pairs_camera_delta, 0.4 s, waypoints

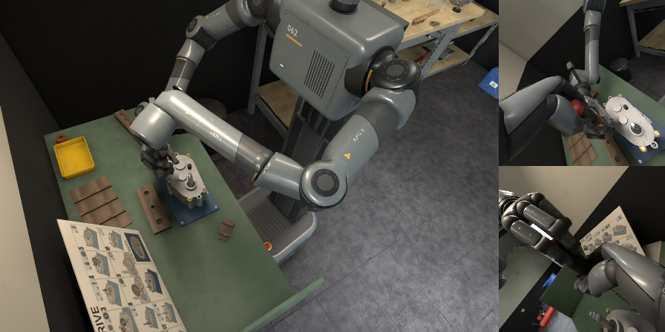R -224 -8 860, 83 50 -23, -54 66 -52, 4, tips 17 36 124, 24 57 125, 6 57 125, -14 57 121. L -244 -52 820, -10 57 82, 42 77 -48, 21, tips 18 -29 123, 25 -67 124, 6 -67 124, -13 -40 63. Base. Camera 1807, 10 -57 -82

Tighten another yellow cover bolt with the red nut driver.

R: position x=+0 y=+0 z=+0 grip=-1 thumb thumb_x=+0 thumb_y=+0 thumb_z=+0 index index_x=+0 index_y=+0 index_z=+0 middle middle_x=+0 middle_y=+0 middle_z=+0 ring ring_x=+0 ring_y=+0 ring_z=+0 | L: position x=+0 y=+0 z=+2 rotation rx=+0.2 ry=+0.3 rz=+0.2 grip=+12 thumb thumb_x=+0 thumb_y=+7 thumb_z=+0 index index_x=+0 index_y=-6 index_z=+0 middle middle_x=+0 middle_y=-7 middle_z=+0 ring ring_x=+0 ring_y=+0 ring_z=+2 | base forward=+0 left=+0 turn_left=+0.0
